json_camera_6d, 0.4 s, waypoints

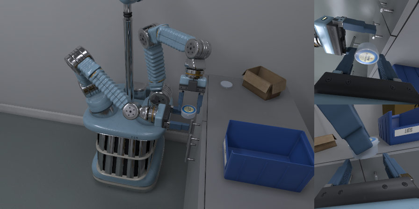R 119 59 933, 98 15 -12, -18 58 -79, 80. L 122 15 898, -10 95 30, 98 15 -12, 59. Camera 621, 4 -80 -60
{"right": {"position": [0.119, 0.059, 0.933], "rotation": [0.050, -0.797, -0.602, -0.184, 0.585, -0.790], "gripper": 0.080}, "left": {"position": [0.122, 0.015, 0.898], "rotation": [0.160, -0.277, 0.947, 0.982, 0.147, -0.123], "gripper": 0.059}}

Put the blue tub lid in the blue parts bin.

{"right": {"position": [0.119, 0.059, 0.933], "rotation": [0.051, -0.797, -0.602, -0.182, 0.585, -0.790], "gripper": 0.080}, "left": {"position": [0.121, 0.025, 0.907], "rotation": [0.161, -0.278, 0.947, 0.981, 0.148, -0.123], "gripper": 0.049}}
